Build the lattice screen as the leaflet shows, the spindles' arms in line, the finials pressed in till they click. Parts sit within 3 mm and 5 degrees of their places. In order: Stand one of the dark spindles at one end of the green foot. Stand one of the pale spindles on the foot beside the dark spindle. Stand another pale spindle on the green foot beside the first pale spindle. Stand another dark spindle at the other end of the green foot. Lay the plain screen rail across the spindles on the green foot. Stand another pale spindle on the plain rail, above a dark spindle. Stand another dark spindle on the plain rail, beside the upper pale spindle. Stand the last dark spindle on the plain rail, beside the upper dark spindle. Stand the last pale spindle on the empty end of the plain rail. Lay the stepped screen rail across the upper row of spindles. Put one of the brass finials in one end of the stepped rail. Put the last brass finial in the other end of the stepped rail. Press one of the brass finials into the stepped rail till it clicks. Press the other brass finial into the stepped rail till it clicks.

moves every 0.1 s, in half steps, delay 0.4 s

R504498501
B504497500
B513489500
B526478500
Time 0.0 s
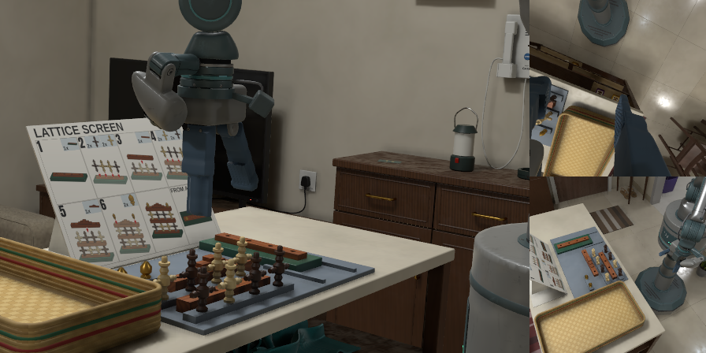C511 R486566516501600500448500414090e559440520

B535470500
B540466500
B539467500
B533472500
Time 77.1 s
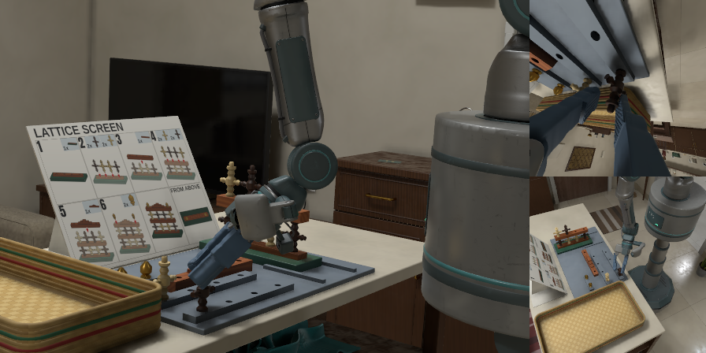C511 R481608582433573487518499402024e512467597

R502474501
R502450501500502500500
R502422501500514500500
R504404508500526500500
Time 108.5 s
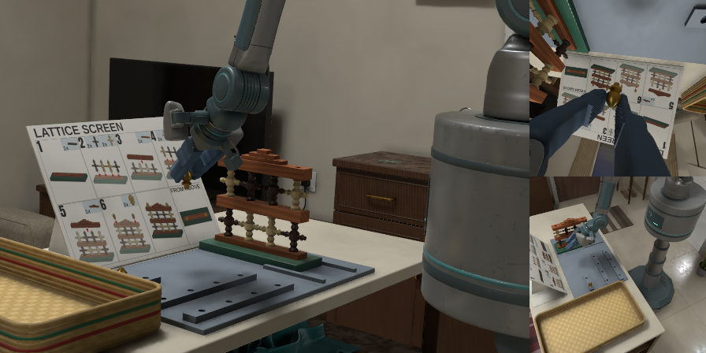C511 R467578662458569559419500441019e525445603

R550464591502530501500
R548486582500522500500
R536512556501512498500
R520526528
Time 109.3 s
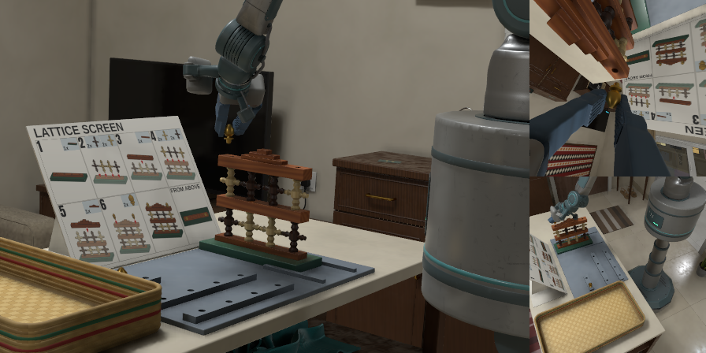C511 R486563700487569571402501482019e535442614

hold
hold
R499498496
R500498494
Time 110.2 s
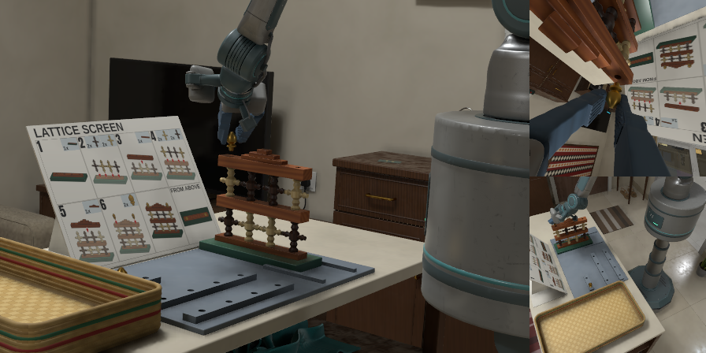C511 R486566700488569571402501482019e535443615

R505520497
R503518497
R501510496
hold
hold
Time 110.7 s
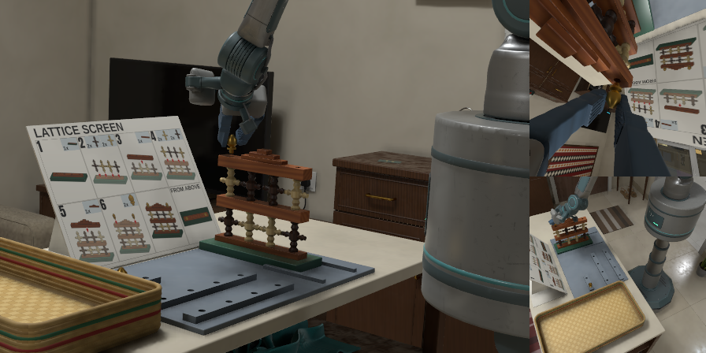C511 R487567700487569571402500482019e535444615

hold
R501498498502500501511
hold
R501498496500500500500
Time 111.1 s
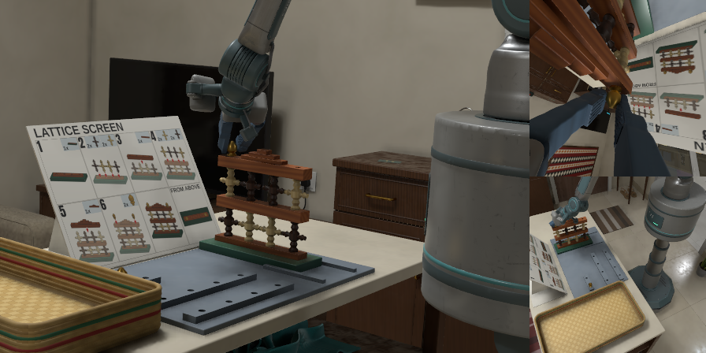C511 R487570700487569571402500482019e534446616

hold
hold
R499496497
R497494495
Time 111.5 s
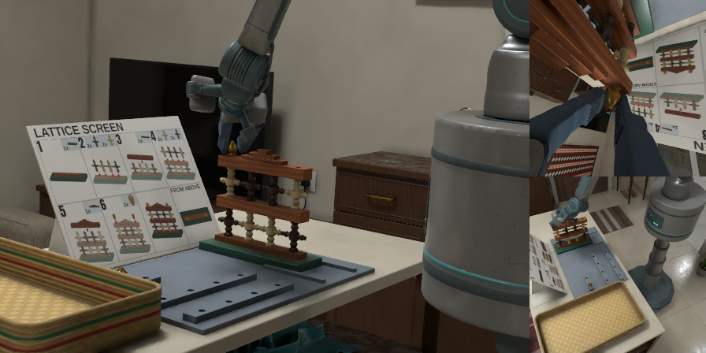C511 R487570700487569571402500482029e534446616

R498480482500498500500
R494464466500494500500
R479472444500484500500
R464496425500472500500
R457522416500466500500
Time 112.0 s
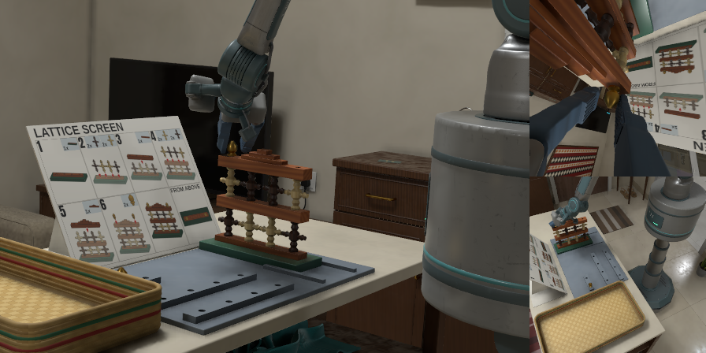C511 R486570699487569571402500482030e534445615

R459538414500464500500
R462544413500462500500
R466546413500462500500
R466546413500462500500
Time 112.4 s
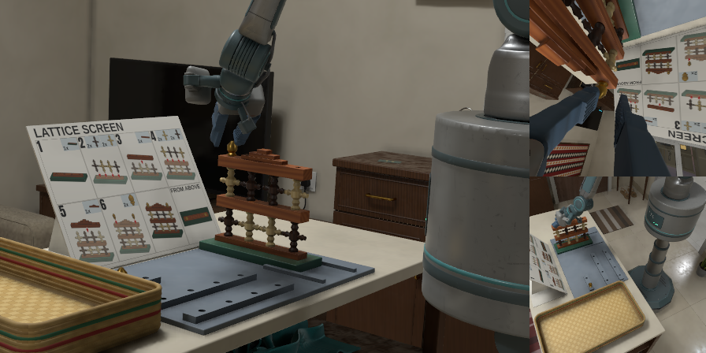C511 R482566689479569569404500471030e533440611

R466546413499462502500
R464546412499462502500
R465546415500462500500
R466546413500462500500
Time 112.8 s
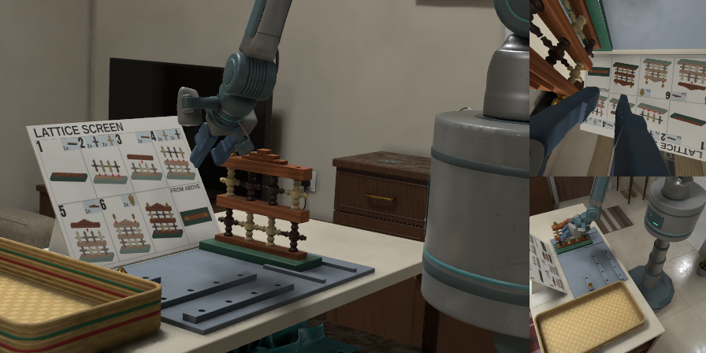C511 R473575671461569561416500446030e529443608

R466546413497462501500
R466546413497462501500
R467546415500464500500
R468546413500462500500
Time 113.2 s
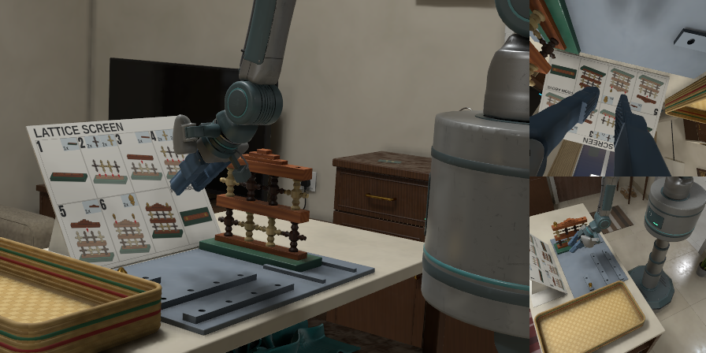C511 R465586653446569548434501425030e523450605

R468544413499462502500
R469542418499464502500
R473540423500466500500
R480532440500474500500
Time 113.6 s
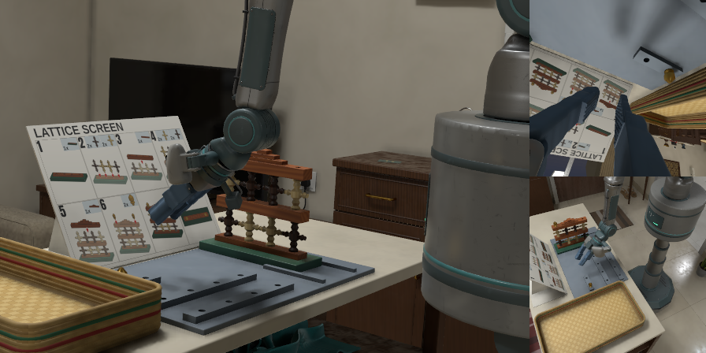C511 R458596634435569532456500410030e517458603

R486520459499482502500
R494508481499490502500
R500500494
hold
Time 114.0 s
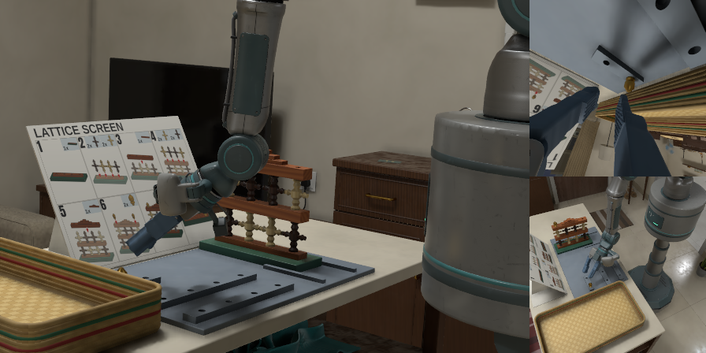C511 R451606616429569514481500402030e512468599

hold
hold
hold
R502498501
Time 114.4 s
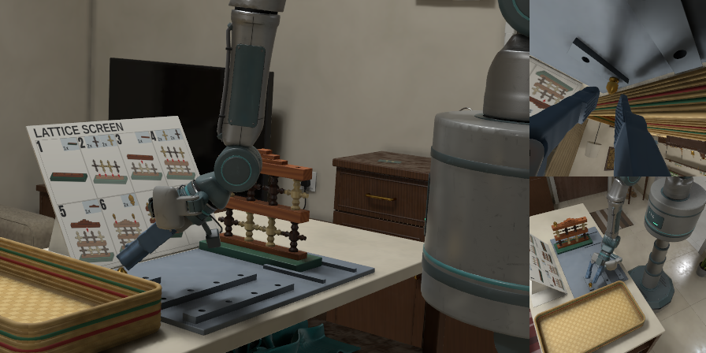C511 R449609611428569507490500401030e511471598

R503498503
hold
R502496501
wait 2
R489516501
R476532502
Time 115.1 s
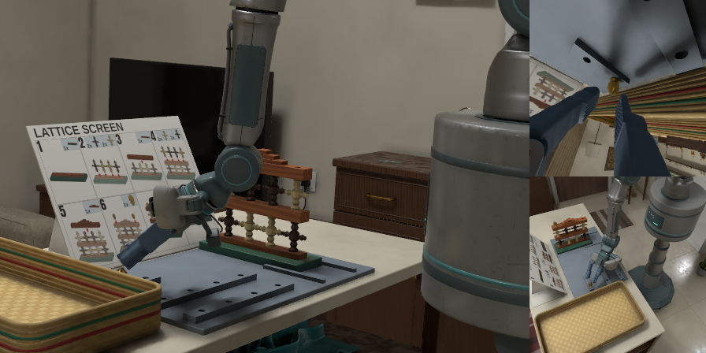C511 R449609611428569507490500401030e511471598

R471536505500502500500
R477526505
R489512502
hold
hold
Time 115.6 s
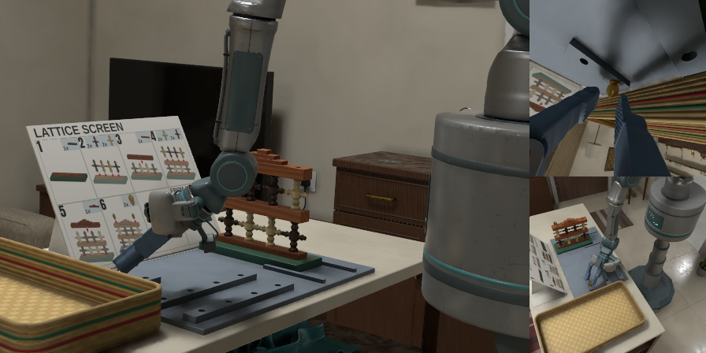C511 R446613612428569507490500401030e510475598

hold
R503498499499500502470
hold
hold
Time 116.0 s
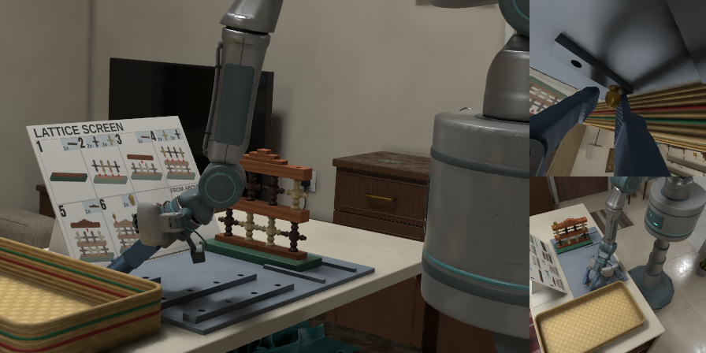C511 R442617613428569508489500401030e509479597

hold
R502492501
R502476501
R502454501500502500500
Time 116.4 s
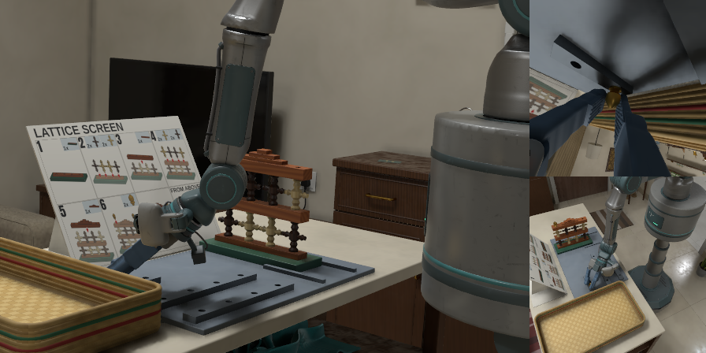C511 R443617613427568508489499401019e509480597

R507428504500512500500
R517412512500524500500
R537416527500532500500
R559432545500536500500
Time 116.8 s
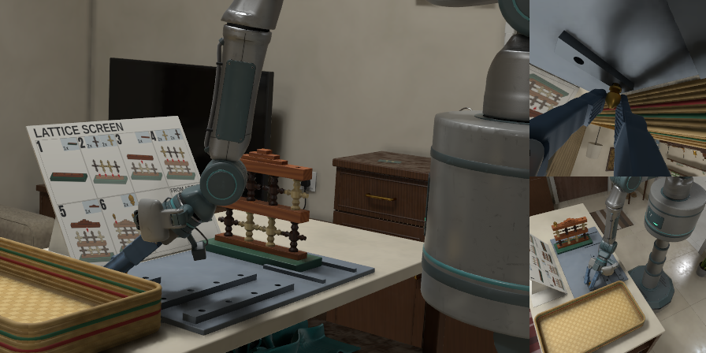C511 R442614613427568508489499401019e510478598

R573444558500538500500
R579448565501538498500
R581450565501538498500
R582450563502538501500
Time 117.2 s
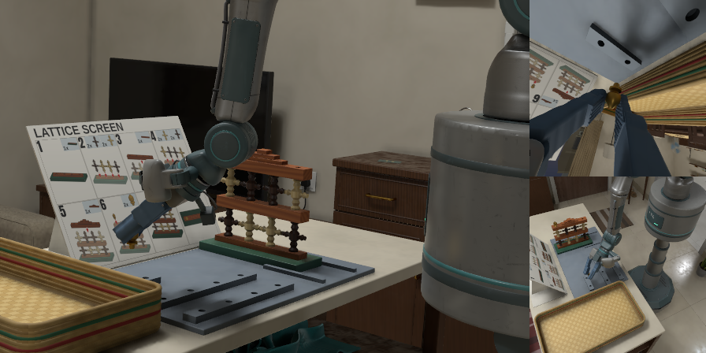C511 R448598617430568521471499404019e512462594

R584450564502538501500
R585450562503538499500
R585450562501538498500
R585452562501540498500
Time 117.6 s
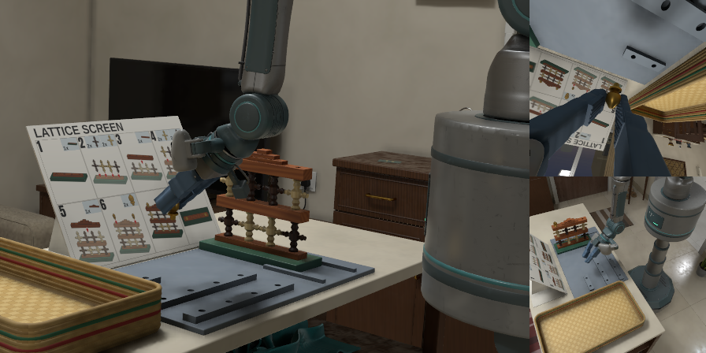C511 R464587630438569538446499416019e518449596

R586452563500540500500
R586452563502538501500
R585450562503538499500
R585452562501538498500
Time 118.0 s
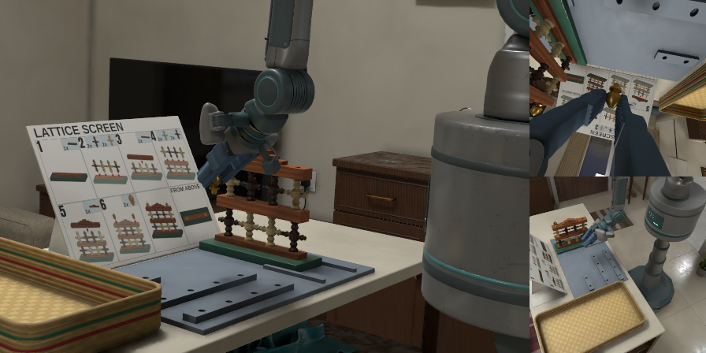C511 R482576643451569554426500433019e525439599

R585454562501538498500
R583460562503538499500
R577480560502538501500
R566502556500534500500
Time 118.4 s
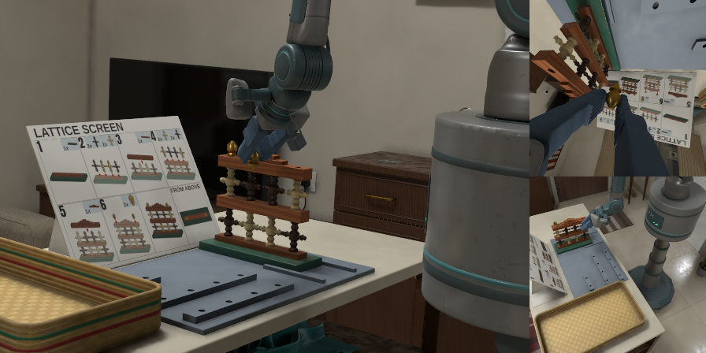C511 R499566656468569565410500456019e534430601

R545520543501524498500
R524528523501514498500
R508520507
hold
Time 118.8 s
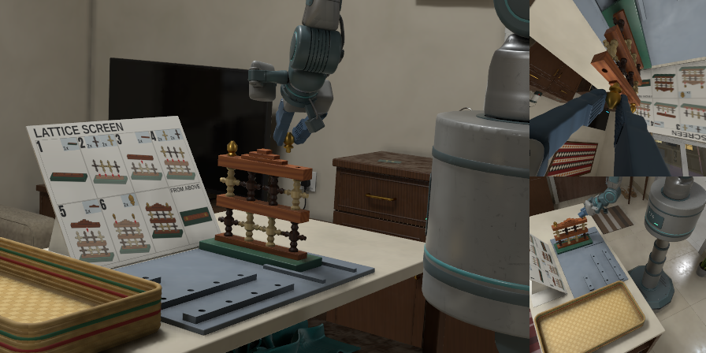C511 R516561669486569572402500481019e543424604

R501496496
hold
hold
hold
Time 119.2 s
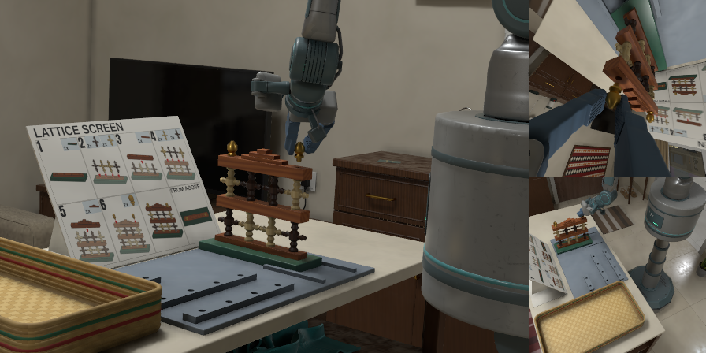C511 R520566674493569572401501490019e542429609

R501498496
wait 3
R498508499501500503500
R497516501
R500522500
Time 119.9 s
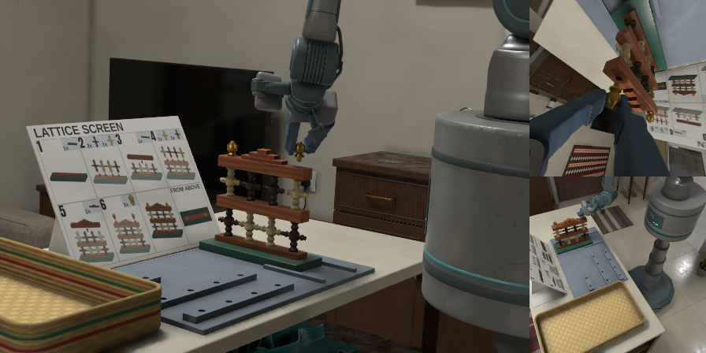C511 R520565673493569572401501490019e542429609

R501520498
R501510498
hold
hold
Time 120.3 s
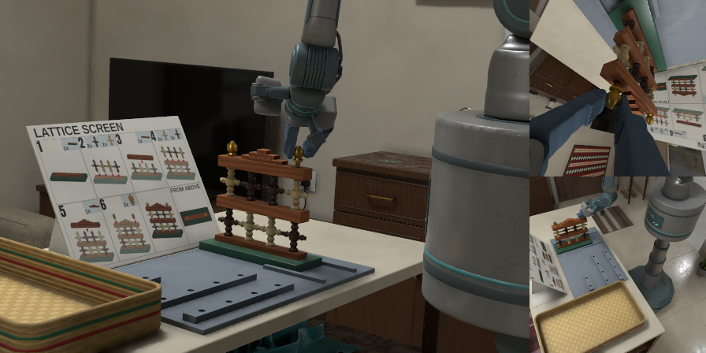C511 R520568674492568573401500490019e541431610

hold
R501500498500500500511
hold
hold
hold
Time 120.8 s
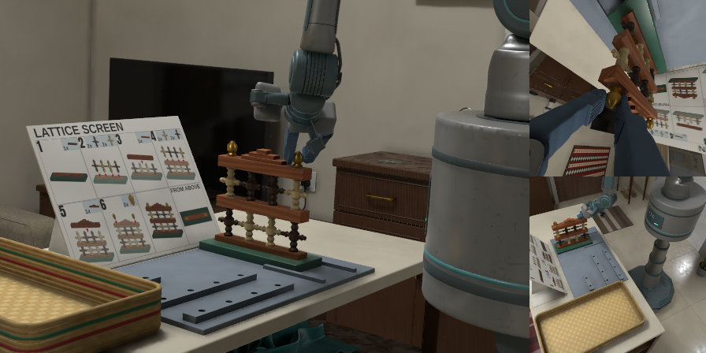C511 R520570674492568573401500490019e540433612

hold
R499496496
R497486491499500502500
R498466482498500506500
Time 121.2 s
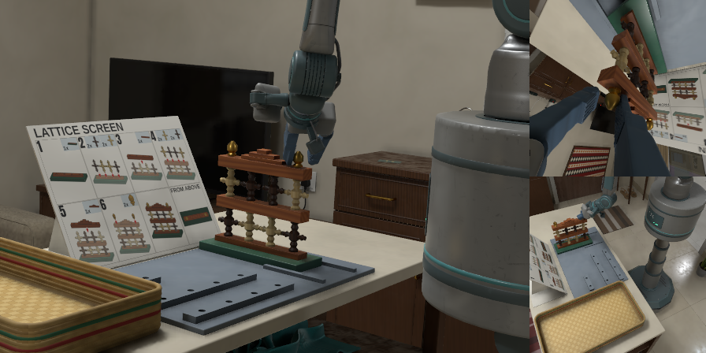C511 R520571674493568573401500490030e540433612

R498446480490498511500
R497432484480496514500
R487434500471496518500
R473450518468496519500
R459464533466494518500
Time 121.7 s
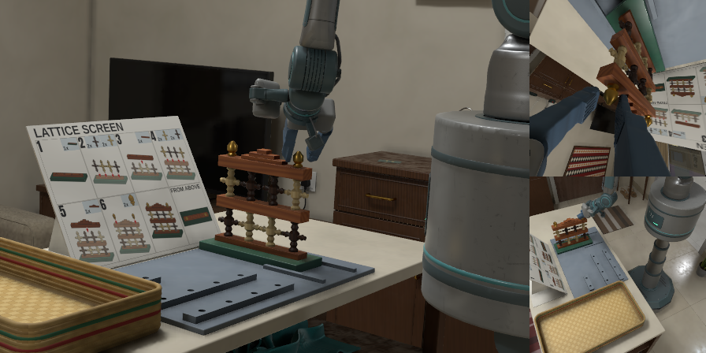C511 R519568673491568572401498490030e541430610

R451472540465492516500
R449472544466490512500
R447474543467488510500
R443474544468484508500
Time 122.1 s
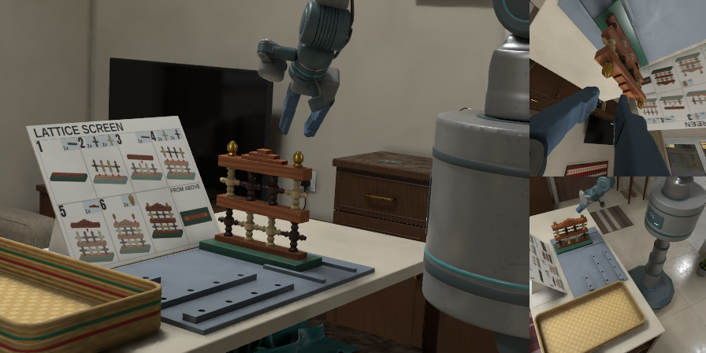C511 R516555673480579559402484489030e554417606

R440476545468482506500
R445484543469480498500
R453496539472482490500
R464512530475486481500
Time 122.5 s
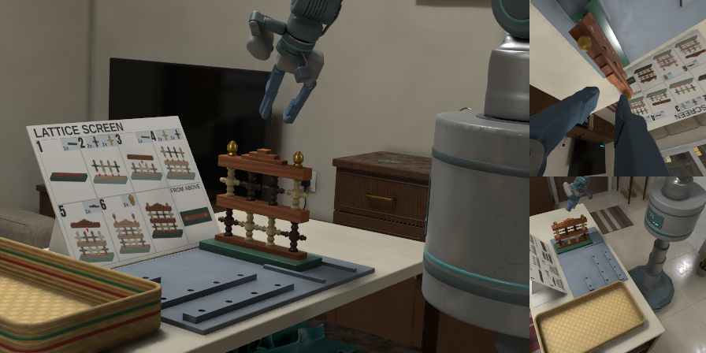C511 R505550682470588536405472489030e559418611

R479528518482490473500
R493542508489496469500
R502550501496500467500
R505548497499502472500
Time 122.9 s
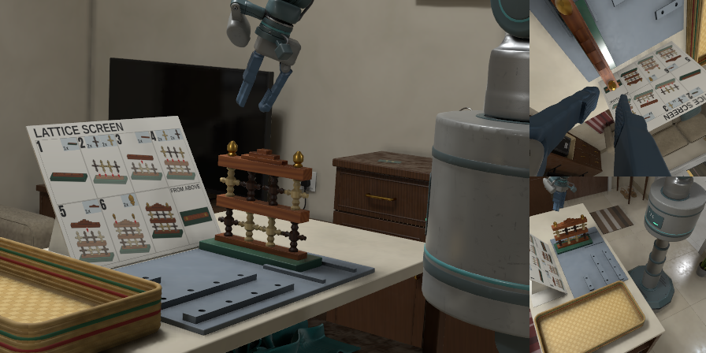C511 R494548693468594511406470483030e556429621

R506540496501502479500
R505526497502502488500
hold
hold
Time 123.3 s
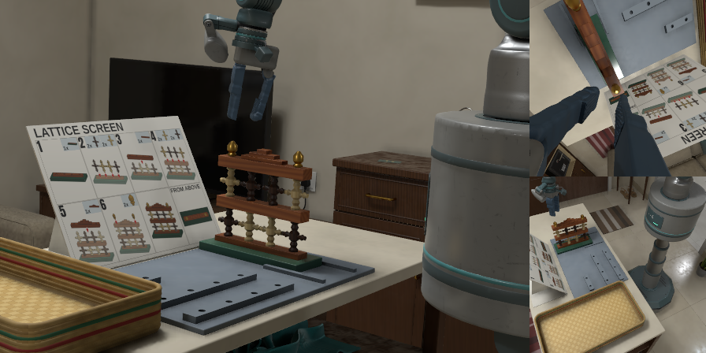C511 R491558696492600499402492482030e545449628

hold
hold
hold
R500498494
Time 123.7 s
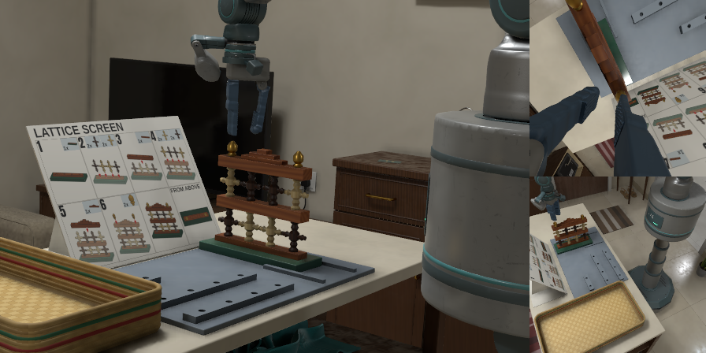C511 R492563696500600500401500483030e543453629

hold
hold
hold
R503506497
R505516497
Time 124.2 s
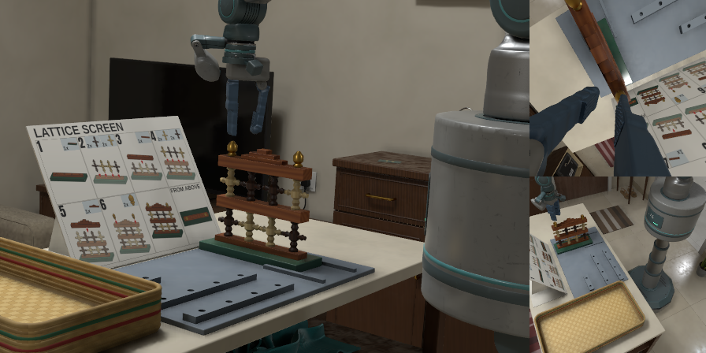C511 R491563696500600500402500483030e543453628

R505522497
R504522495
R504522493
R508532490
R508540490
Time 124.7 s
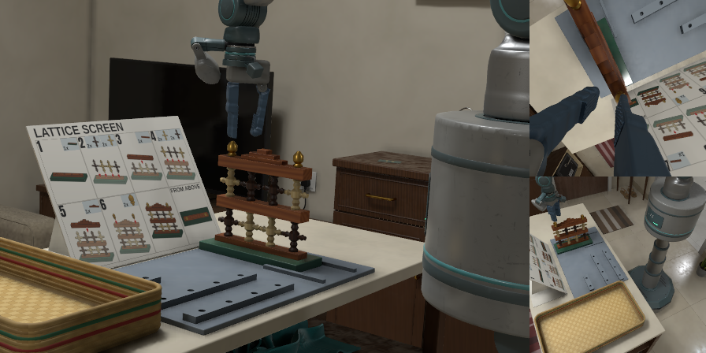C511 R492565696500600500402500483030e543454629

R508548488
R510548489
hold
R510548489
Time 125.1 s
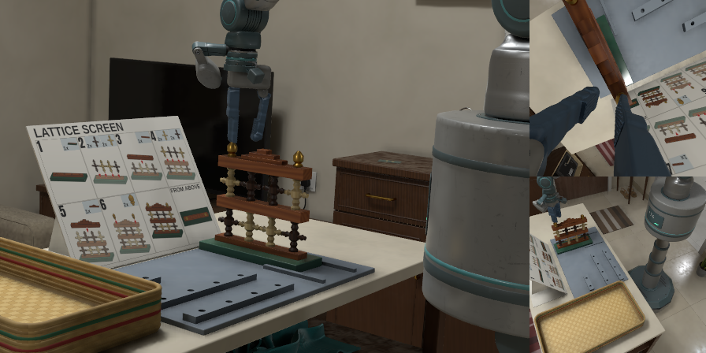C511 R492567696498600501402499483030e543454629

hold
R510544489
R506522494
R503498499
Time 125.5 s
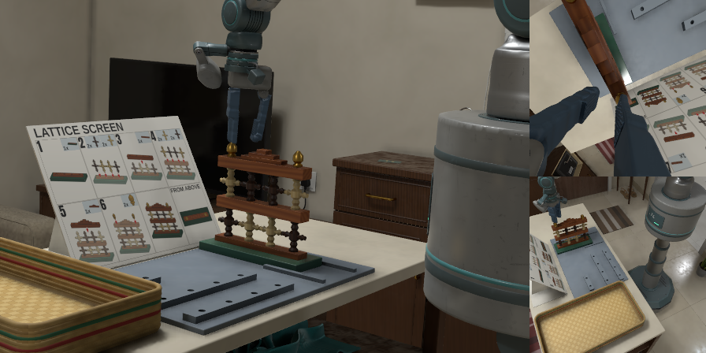C511 R492567696497600502402497483030e543455629

R503484499
R503474497
R504470493
R507476492
R518482483
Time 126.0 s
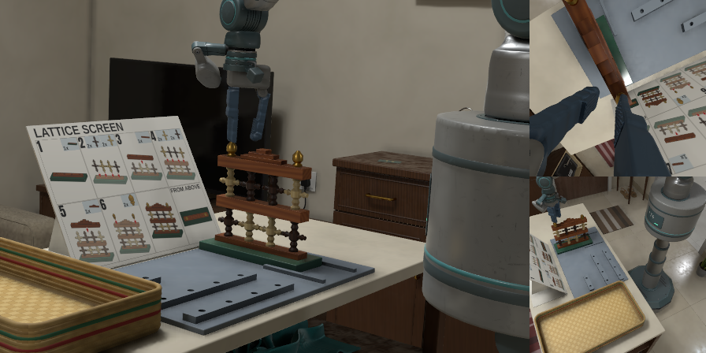C511 R492566696499600500402499483030e543455629

R535484472500502500500
R555478455500504500500
R570474441500506500500
R576470437
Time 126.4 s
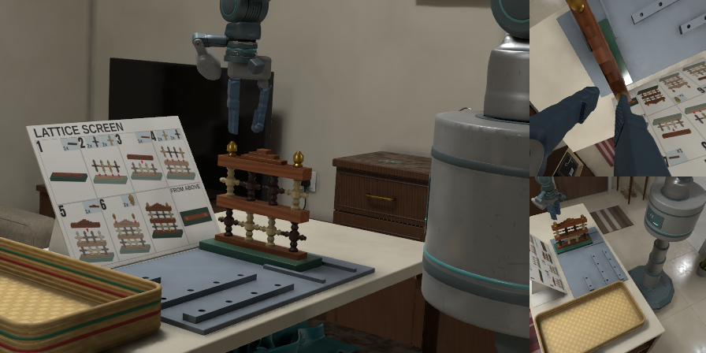C511 R493562696500600500402500483030e543452628

R579472436499504497500
R578476438499504497500
R575484439498504499500
R563510450498504499500
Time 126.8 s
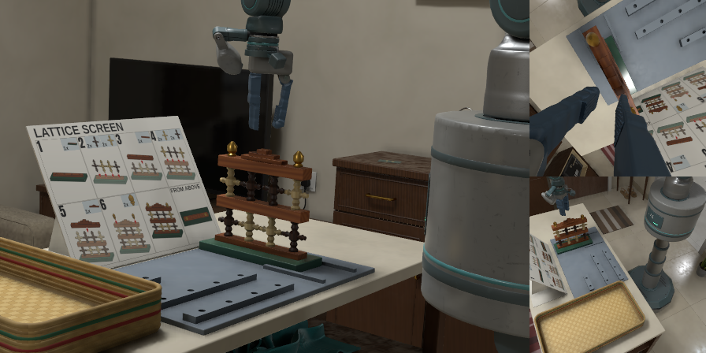C511 R505558686499600500401499486030e549438624

R546536463
R522546480499502497500
R507538492
R501520498
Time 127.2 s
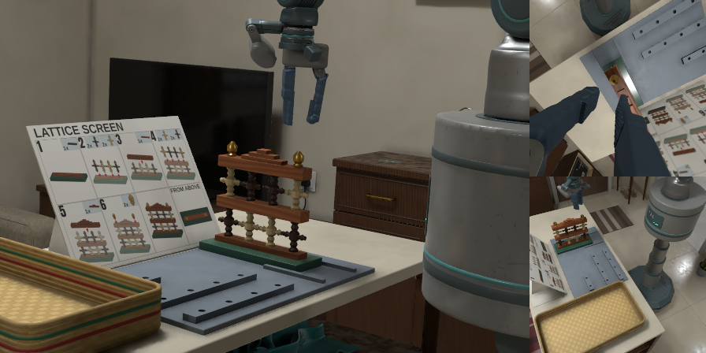C511 R521554673499600500401499488030e558423617

hold
hold
hold
R499508496
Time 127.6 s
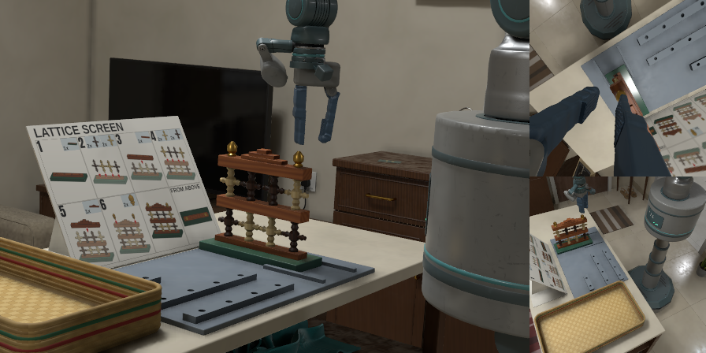C511 R525563670500600499401500490030e558424618

R500520494
R501524492
R503522492
R505524491
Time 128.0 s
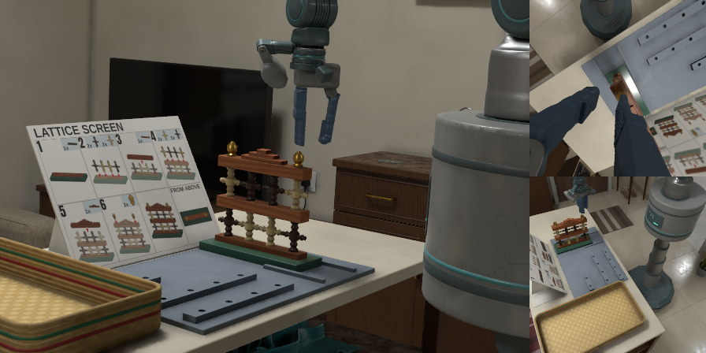C511 R525563670500600500401500490030e558425618

R507532492
R507532492
hold
hold
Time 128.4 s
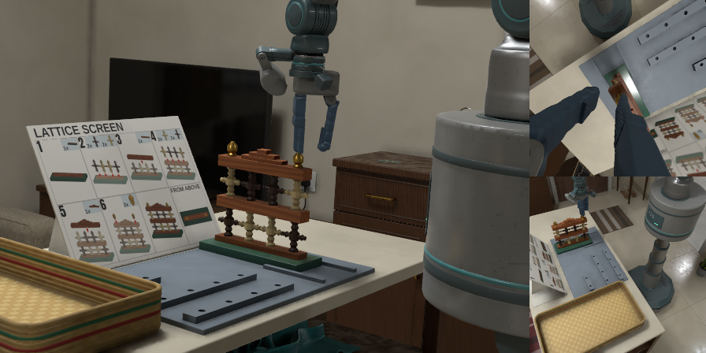C511 R525567669500600500401500490030e557427620

R507532492
R506530494499500497540
R503514497
R502496501
R500484500
